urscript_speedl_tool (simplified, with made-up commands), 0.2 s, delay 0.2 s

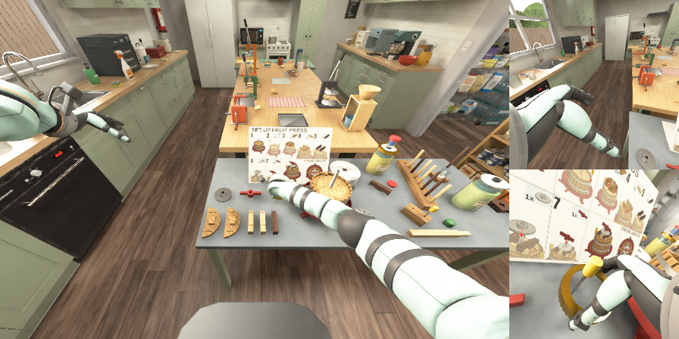R 123 644 530, -16 97 20, 70 -3 72, 81, tips 12 -12 102, 18 89 104, 4 87 105. L -353 240 399, 49 77 41, 64 -1 -76, 81, tips 13 10 103, 18 -89 104, 3 -89 105. Base. Head 0 42. Camera 699, 0 69 72, 100 0 0

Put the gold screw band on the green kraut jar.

right: speedl(in_tool([0.043, 0.002, -0.090, 0.00, 0.00, 0.00]), a=5)
right: rq_move(22)
right: set_thumb([0.000, 0.000, 0.000])
right: set_index([-0.005, -0.006, 0.000])
right: set_middle([0.000, 0.000, 0.000])
left: speedl(in_tool([0.000, 0.000, 0.000, 0.00, 0.00, 0.00]), a=5)
left: rq_move(0)
left: set_thumb([0.000, 0.000, 0.000])
left: set_index([0.000, 0.000, 0.000])
left: set_middle([0.000, 0.000, 0.000])
set_base([0.000, 0.000, 0.00])
set_head([0.00, 0.00])
